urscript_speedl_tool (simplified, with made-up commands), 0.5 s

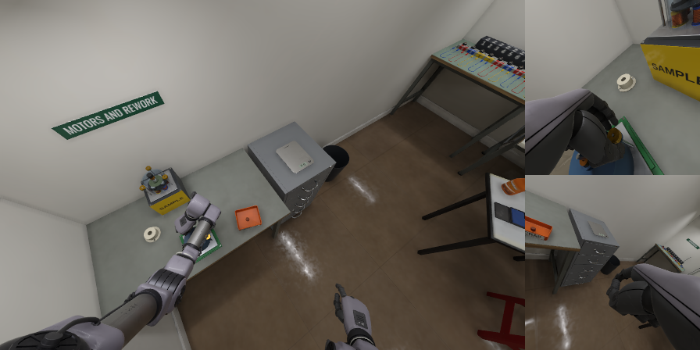R 261 773 -77, 0 100 0, 31 0 95, 0, tips 32 78 94, 26 110 121, 5 41 64, -11 37 59, -27 36 54. L -361 915 240, 1 100 1, 89 -1 46, 31, tips 15 -24 124, 23 -70 125, 5 -70 126, -11 -40 66, -27 -38 59. Base. Camera 1019, 0 87 50, 100 0 0

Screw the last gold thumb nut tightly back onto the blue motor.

right: speedl(in_tool([0.000, 0.000, 0.000, 0.00, 0.00, 0.00]), a=5)
right: rq_move(255)
right: set_thumb([0.000, 0.000, 0.000])
right: set_index([0.000, 0.000, 0.000])
right: set_middle([0.000, 0.000, 0.000])
right: set_ring([0.000, 0.000, 0.000])
right: set_little([0.000, 0.000, 0.000])
left: speedl(in_tool([-0.001, -0.002, 0.000, 0.00, 0.00, -1.21]), a=5)
left: rq_move(174)
left: set_thumb([0.000, 0.000, 0.000])
left: set_index([0.000, 0.000, 0.000])
left: set_middle([0.000, 0.000, 0.000])
left: set_ring([0.000, 0.000, 0.000])
left: set_little([0.000, 0.000, 0.000])
set_base([0.000, 0.000, 0.000])
